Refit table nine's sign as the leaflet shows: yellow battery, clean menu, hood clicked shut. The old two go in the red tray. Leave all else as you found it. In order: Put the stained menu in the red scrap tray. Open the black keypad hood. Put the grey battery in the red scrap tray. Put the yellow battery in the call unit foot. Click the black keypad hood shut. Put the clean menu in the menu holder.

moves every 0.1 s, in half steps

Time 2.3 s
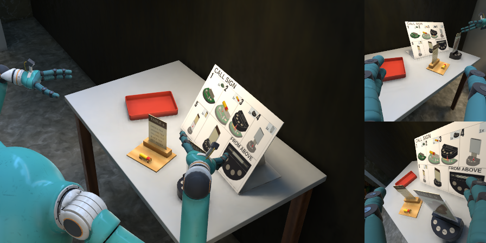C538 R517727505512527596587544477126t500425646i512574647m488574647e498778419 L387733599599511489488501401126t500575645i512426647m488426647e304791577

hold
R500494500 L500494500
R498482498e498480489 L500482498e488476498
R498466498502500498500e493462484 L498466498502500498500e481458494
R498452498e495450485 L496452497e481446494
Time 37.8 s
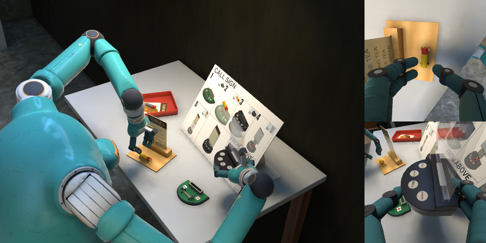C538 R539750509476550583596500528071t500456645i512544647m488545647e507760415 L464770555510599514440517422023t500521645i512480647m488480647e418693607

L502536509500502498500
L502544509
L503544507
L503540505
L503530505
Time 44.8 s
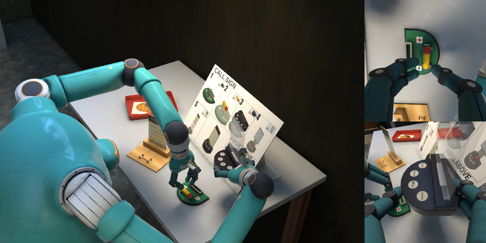C538 R539750509476550583596500528071t500456645i512544647m488545647e507760415 L502771512515599508425516437022t500519645i512481647m488481647e457700569

R498502502 L476474538472502485500t500506501
R487510502500494500500 L473484544469502482500
R475518501500488500500 L474484542469504482500t500502500
R465528499500484500500 L474486542469504482500m500499500
R459534500502480500500 L474486542469502482500
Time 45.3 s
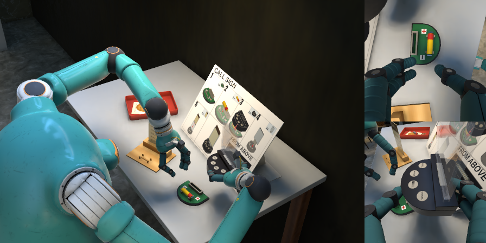C538 R533756509468550580593500537071t500456645i512544647m488545647e505762415 L495766523532592479425510434030t500524645i512477647m488477647e438703595

R453540501502476500500e482522509 L475486544469502482500
R449542502502474500500e482520511 L475488544469504482500
R449542502500474500500e482518509 L474488542467504481500
R451542501500476500500 L474486542467504481500
R455538502502478502500 L474488540468504484500
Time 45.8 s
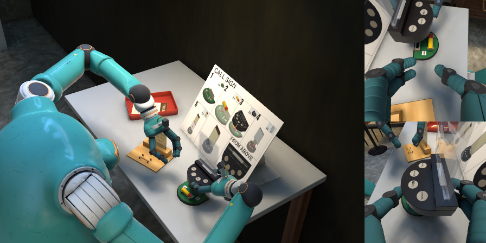C538 R518767509449549571581500558071t500456645i512544647m488545647e500767417 L489761534545575451424503435030t500524645i512477647m488477647e409710611

R461534503502480502500 L477490536470502484500
R471528501500486500500 L482492529476502487500
R482522501500490500500 L488494522483502491500
R490512498 L496496511
L499500504
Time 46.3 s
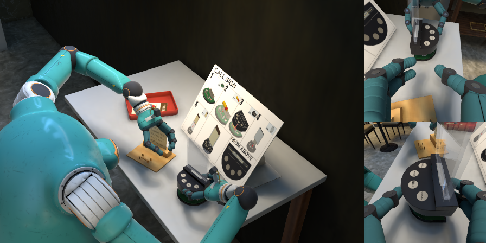C538 R512773509442548566575500566071t500456645i512544647m488545647e498770418 L485759540551562440424500435030t500524645i512477647m488477647e393714615

R500500500 L500500500500500500500
hold
hold
hold
R500512498
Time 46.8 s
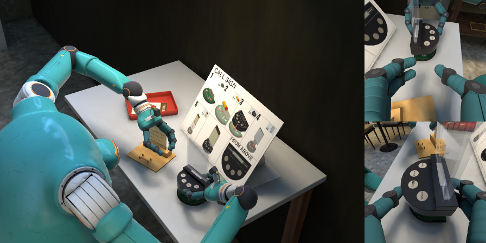C538 R512773509442548566575500566071t500456645i512544647m488545647e498770418 L485759540551562440424500435030t500524645i512477647m488477647e393714615

R501524496500500498500
R500528498
R500522500
R500520500
R500520500
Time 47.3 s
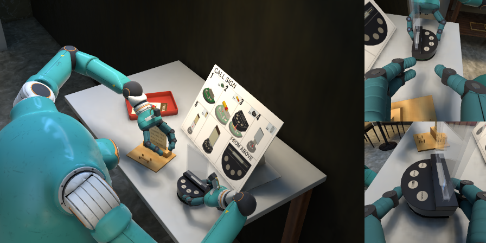C538 R512780509442548566575500566071t500456645i512544647m488545647e496771418 L485759540551562440424500435030t500524645i512477647m488477647e393714615

R500520500
R500518500
R500518500
R500524500
R500528500
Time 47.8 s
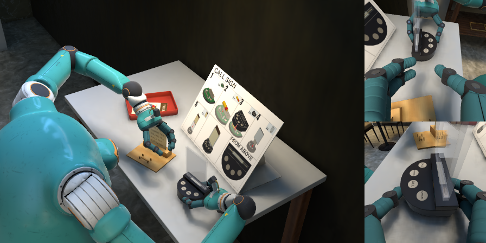C538 R512782509442547567575499566071t500456645i512544647m488545646e495772418 L485759539551562440424500435030t500524645i512477647m488477647e393714615

R500530500
R500530498
hold
R500524500
R500518500
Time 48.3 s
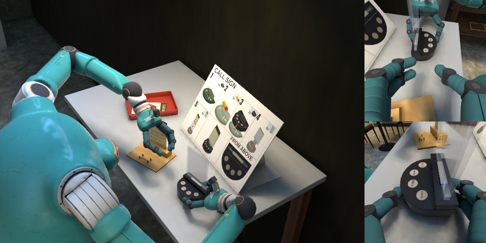C538 R512783509442547567575498566071t500456645i512544647m488544646e495772418 L485760539551562440424500435030t500524645i512477647m488477647e393714615

R500504500
R500492500
R500480500
R498472500
R498480500
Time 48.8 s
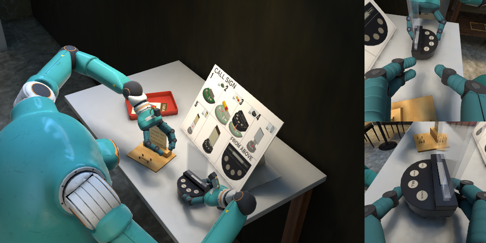C538 R512779509442549566575500566071t500456645i512544647m488544646e496771417 L485759540551562440424500435030t500524645i512477647m488477647e393714615

R500494498
hold
R500498500
hold
hold
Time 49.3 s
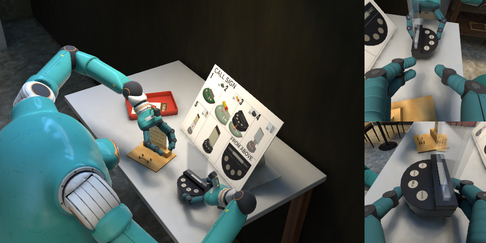C538 R512778509442549566575500566071t500456645i512544647m488544646e497771417 L485759540551562440424500435030t500524645i512477647m488477647e393714615

hold
R500508500502498500500
R500516498504498501500e491510506
R500520498
R500516500502500502500
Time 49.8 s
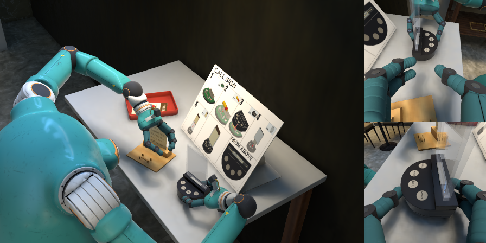C538 R512781509441547566574499567071t500456645i512544647m488544646e495772418 L485759540551562440424500435030t500524645i512477647m488477647e393714615

R500508500502500500500
R500504500
hold
hold
hold
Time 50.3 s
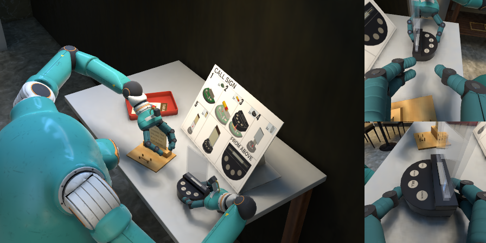C538 R512782509441547566574499567071t500456645i512544647m488544646e495772418 L485759540551562440424500435030t500524645i512477647m488477647e393714615

hold
hold
hold
Rt500517498i500486499m500487499
Rt500501500i500500501m500500501
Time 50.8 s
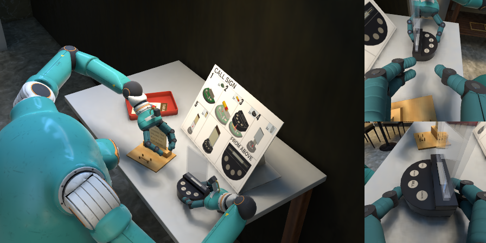C538 R512782509441547566574499567072t500455645i512545647m488545646e495772418 L485759540551562440424500435030t500524645i512477647m488477647e393714615

Rt500499500i500501500m500501500
Rt500498500i500503500m500503500
Rt500497500i500503500m500503500
Rt500492500i500508500m500508500
Rt500490500m500507500
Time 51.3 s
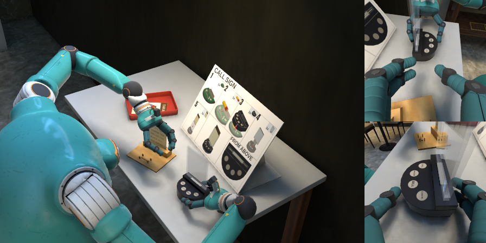C538 R512782509441547566574499567084t500449645i512551647m488551647e495772418 L485759540551562440424500435030t500524645i512477647m488477647e393714615

Rt500493500
Rt500497500i500502499
hold
R505494495t500501500 L497490504500498500500
R515478485 L491470513502496500500
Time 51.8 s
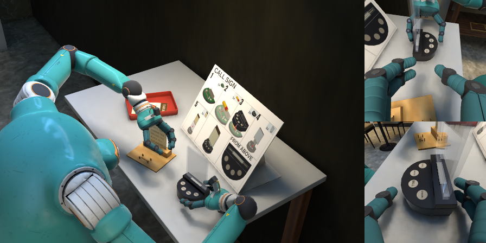C538 R513781508441546566574499567092t500445645i512554646m488554647e495772418 L485757540551562441424500435030t500524645i512477647m488477647e392713615

R525458476 L485448528506494501500e471452505
R530438473498500500500 L476434542507490503500e455438503
R528424479496502497500 L467436555507488505500e439442500
R524414492497504495500 L458452569507488505500e425450496
R520410500495504495500 L454470581507488503500
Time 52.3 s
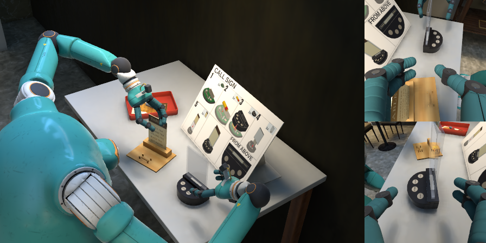C538 R521761503444550567576498565092t500445645i512554646m488554647e503764416 L476742556555567451432502427030t500524645i512477647m488477647e378699615

R520414502495504495500 L453486585507488503500
R518426501497504495500 L453496585507488503500
R512446500 L454500581509486504500
R508468502 L460500570509484506500
R504486501500500500500 L469498553507486505500
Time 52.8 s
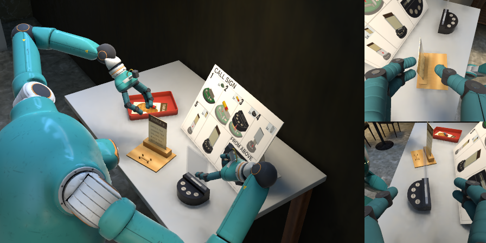C538 R524746503447553567577498563092t500445645i512554646m488554647e511755418 L465741576558572462441506420030t500524645i512477647m488477647e358690610

L481500533506492503500
L493500513
hold
L500500500
hold
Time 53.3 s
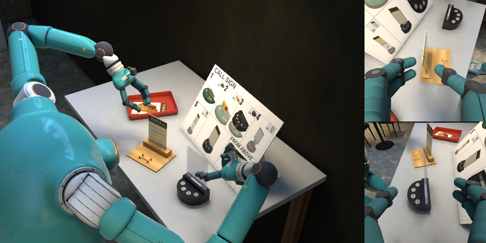C538 R524746503447553567577498563092t500445645i512554646m488554647e511755418 L462741580558574466444507418030t500524645i512477647m488477647e355688608

R495506505t500508500i500491500m500492500 L507508495
R489512516t500512500i500487500m500488500 L519522487
R483518523i500487500m500488500 L528534483
R481520527t500507500i500488500m500488500 L532538482
R481520523t500504500i500488500m500488500 L530536483
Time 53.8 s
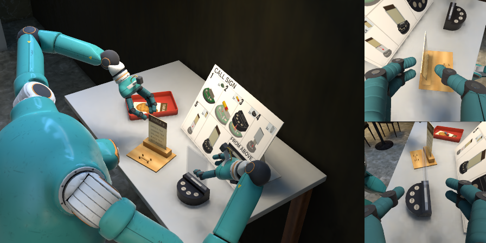C538 R520750509447553566577498563066t500457646i512539646m488540647e510757420 L469749576558574466443507418030t500524645i512477647m488477647e361693612

R484516519t500504500i500488500m500488500 L525530485
R490510512t500506500i500488500m500488500 L516522489e523510506
R495504505t500511500i500489500m500488500
Rt500512500i500495500m500495500
Rt500512500i500496500m500495500
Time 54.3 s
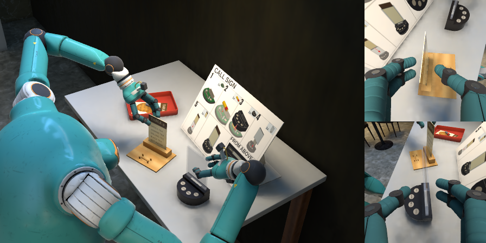C538 R518752511447553567577498563039t500469646i512525646m488525647e509759421 L471753575558574466444507418030t500524645i512477647m488477647e366696613

Rt500503499i500497499m500496499 L500500500
Rt500509497i500490498m500489497 Lt500496500i500505500m500506500
Rt500505500i500496500m500495500
Rt500503501i500497501m500497501 Lt500496500i500505500m500506500
Rt500502501i500498501m500498501 Lt500496500i500505500m500506500
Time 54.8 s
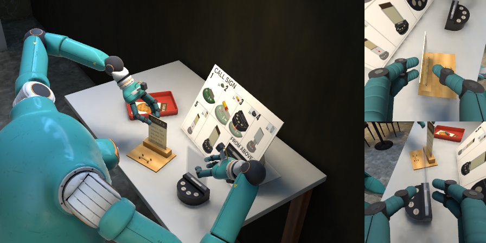C538 R519752511447553567577498563025t500477645i512519646m488519646e509759421 L471753575558574466444507418022t500521645i512482647m488482647e366696613

Rt500504501i500496501m500496501 Lt500496500i500505500m500506500
Ri500495500m500495500 Lt500496500i500505500m500506500
Rt500504500i500495500m500495500 Lt500496500i500505500m500506499
Rt500505500i500495500m500494500 Lt500496500i500505500m500506499
Rt500506500i500495500m500495500 Lt500496500i500505500m500506500
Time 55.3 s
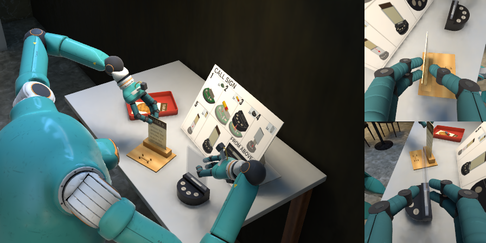C538 R519752511447553567577498563013t500483646i512513647m488512647e509759421 L472752575558574466444507418007t500514645i512489647m488491646e366696613

Ri500495500m500495500 Lt500496500i500505500m500505500
Rt500505500i500495500m500494500 Lt500496500i500505500m500504500
Rt500505500i500495500m500495500 Lt500496500i500505500
Rt500501500i500495500m500499500 Lt500496500
Rt500510496i500493497m500492496 Lt500499499i500501499
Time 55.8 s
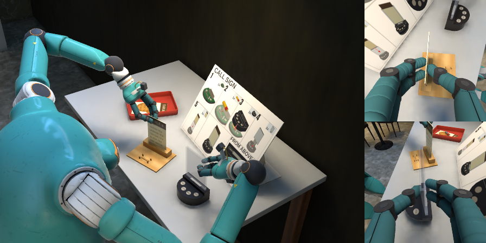C538 R519752511447553567577498563004t500487646i512508647m488508648e509759421 L472752575558574466444507418000t500510646i512494647m488494647e366696613

Rt500520489i500486492m500484491 Lt500489494i500509495m500510495
Rt500529482i500479488m500477487 Lt500479488i500517491m500518491
R500498500 L500496500t500474484i500521488m500522487
R500490500e503500507 L500482500m500521488
R500484500t500527484e505498507 L500464500
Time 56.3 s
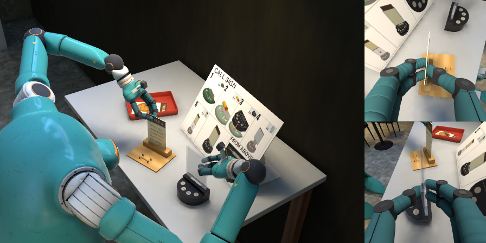C538 R519750511447553567577498563001t500489645i512507646m488507646e509759421 L472750575558574466444507418000t500508644i512496646m488496646e366695613

R500492500e502498502 L500448500
R500502500e498500500 L500442500m500521488
R500512500e494506499 L500452500
R500514500 L500468500
R500508500 L500482500
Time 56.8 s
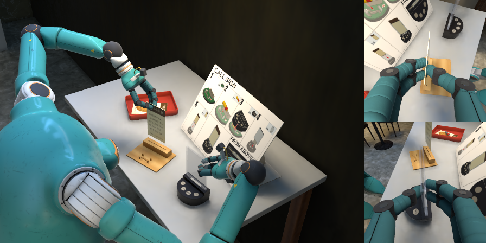C538 R519752511447553567577498563001t500489645i512507646m488507646e509759422 L471738575558574466444507418000t500508644i512496646m488496646e365691612

hold
hold
L504500499
L520490492500502500500
L536476484502504502500
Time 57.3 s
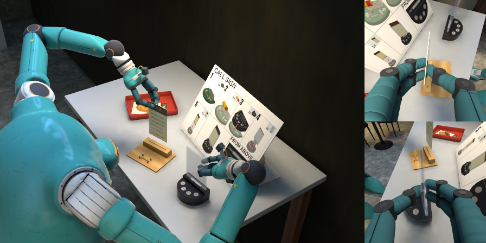C538 R519752511447553567577498563001t500489645i512507646m488507646e509760422 L474736573558574466443507418000t500508644i512496646m488496646e367692613

L554464474504504503500
L570456467504506503500
L573450459504508503500
L568446452504508503500
L562444445504506503500e594478486
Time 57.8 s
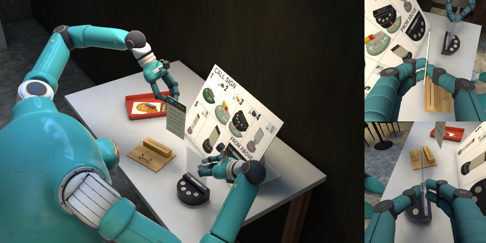C538 R519752511447553567577498563001t500489645i512507646m488507646e509759422 L492723562553577465437508423000t500508644i512496646m488496646e392693614

L556444440504506503500e592470477
L547444434504508503500e587468472
L540444430503508505500
L531446424503508505500
L523446421504508503500
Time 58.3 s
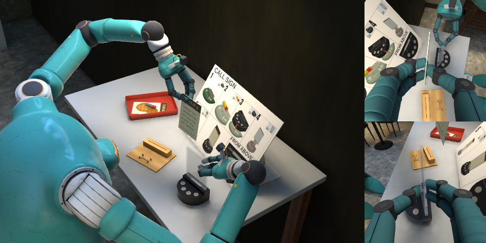C538 R519752511447553567577498563001t500489645i512507646m488507646e509760422 L503708543547581464431507428000t500508644i512496646m488496646e415684606

L515450421504506503500
L510454425504506503500
L505464440502506500500
R500502500 L504476458502504500500
L502488480
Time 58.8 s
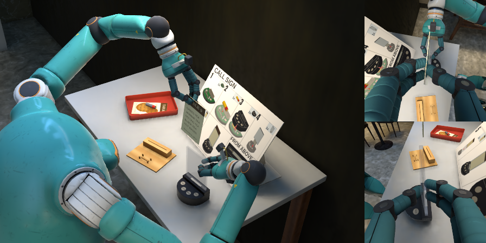C538 R519752511447553567577498563001t500489645i512507646m488507646e509760422 L505698527544583464428508432000t500508644i512496646m488496646e428675596

hold
hold
hold
L500500500
L502500498
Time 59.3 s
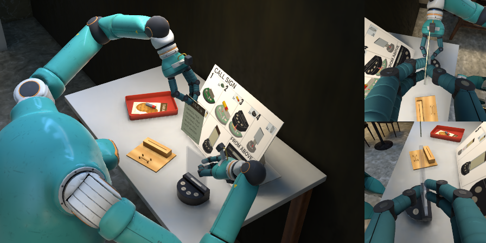C538 R519752511447553567577498563001t500489645i512507646m488507646e509760422 L505698526544582464428508431000t500508644i512496646m488496646e428675595

L509506487
L515514476
L518520469502498498500
L518524469
L514524478t500476486i500519489m500522487e512500490
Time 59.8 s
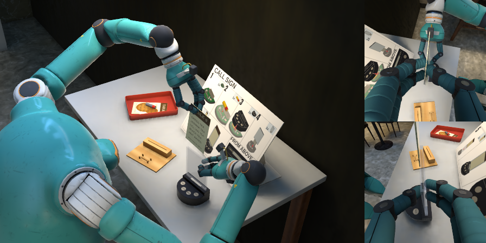C538 R519752511447553567577498563001t500489645i512507646m488507646e509760422 L509703520544583465428509431000t500508644i512496646m488496646e433676592

L508522489500500498500
L503512496
hold
hold
hold
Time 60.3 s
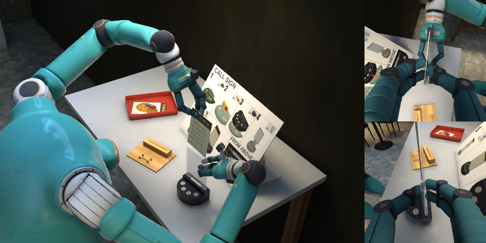C538 R519752511447553567577498563001t500489645i512507646m488507646e509760422 L510705519545582465428510431000t500508644i512496646m488496646e434676591

L498502498
L499504496502500498500
L501506496503500496500
L500508498
L500510500
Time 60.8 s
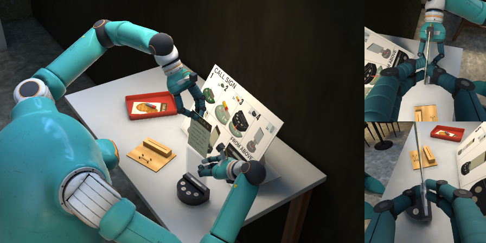C538 R519752511447553567577498563001t500489645i512507646m488507646e509760422 L510706518546582466428512431000t500508644i512496646m488496646e434676591

L500510500
L500510500
L500510500
hold
hold
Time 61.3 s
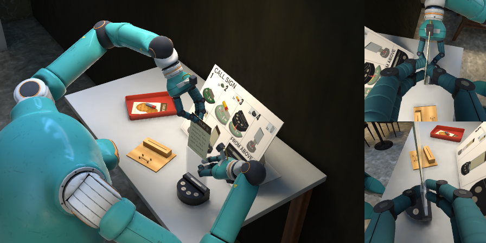C538 R519752511447553567577498563001t500489645i512507646m488507646e509760422 L510709518546582466428512431000t500508644i512496646m488496646e434677592

hold
L505504497
L507508493
L500512500495500495500
L492514509491500492500
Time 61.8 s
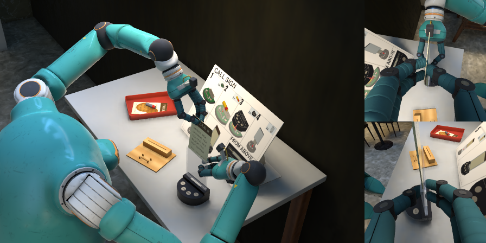C538 R519752511447553567577498563001t500489645i512507646m488507646e509760422 L510711518548580464429512431000t500508644i512496646m488496646e434679592

L489514516489500492500
L489516516489500492500
L491526513491500492500
L494536509493500495500
R500502500498500502500 L497548507
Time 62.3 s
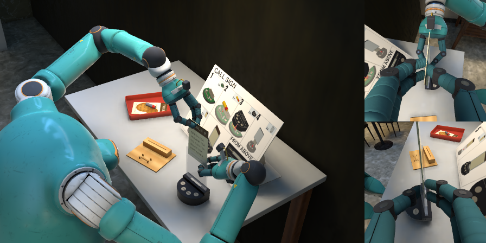C538 R519752511447553567577498563001t500489645i512507646m488507646e509760422 L508718521553574458430511430000t500508644i512496646m488496646e427686600

R502502502 L501558506
L503562505
L504562503498500502500
R502502500498500502500 L502560500
L502556500e500524502
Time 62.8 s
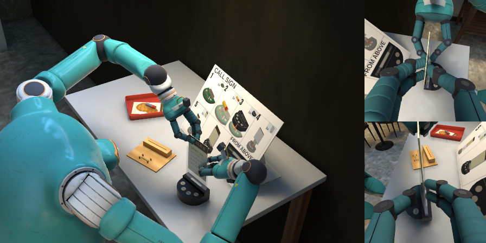C538 R519752511447553566578500563001t500489645i512507646m488507646e509759422 L508735522552574457429510430000t500508644i512496646m488496646e427696602

L502542500
R500502502 L502526500
L500516502500500502500
hold
hold
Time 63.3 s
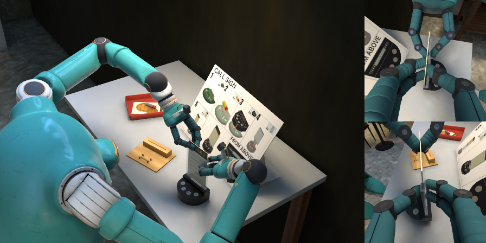C538 R519752511447553566578500563001t500489645i512507646m488507646e509759422 L509740522552574457429509430000t500508644i512496646m488496646e427698602

hold
Rt500514494i500489495m500488495 Lt500488494i500510495m500512494
Rt500499500i500499500m500499500 Lt500499500i500501500m500501500
Rt500499500i500501500m500501500 Lt500501500i500499500m500499500
Rt500498500i500503500m500503500 Lt500502500i500497500m500497500
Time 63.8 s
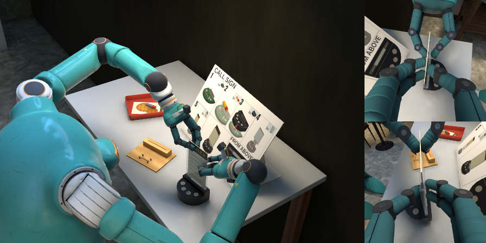C538 R519752511447553566577500563005t500486645i512508647m488508647e509759422 L509740522552574457429509430000t500510645i512494646m488495646e427698602

Rt500497500i500504500m500504500 Lt500503499i500496499m500496499
Rt500492500i500511500m500511500 Lt500508500i500489500m500489500
Rt500486500i500516500m500516500 Lt500518500i500482500m500481500
Rt500490500 Lt500514501i500484501
hold
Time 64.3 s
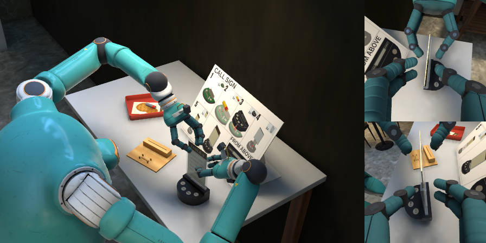C538 R519752511447553566577500563030t500475646i512522646m488522647e509759422 L509740522552574457429509430028t500524645i512480646m488479646e427698602

hold
Rm500501500
Li500499500
R505496493 L495494503
R514486482 L488482512
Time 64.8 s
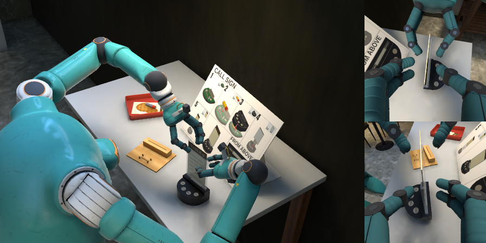C538 R520752511447553566577500563035t500474645i512525646m488526647e509759422 L508739523552574457429509430035t500527645i512475646m488475646e427698602

R524476470 L476466520
R535466458 L465452526
R540462451 L461446531
R540462453e520460471 L461446531
R534468460e518458469 L466454526
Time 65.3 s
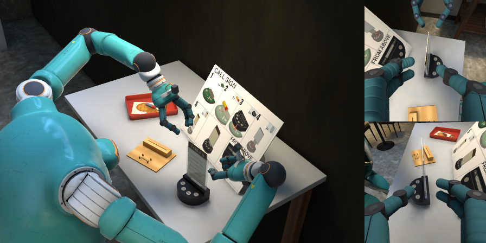C538 R530742498447553566578500563035t500474645i512525646m488526647e514751416 L498725531552574457429509430035t500527645i512475646m488475646e416692607

R524474468e512468478 L476466520
R516486481 L485480513
hold
hold
hold
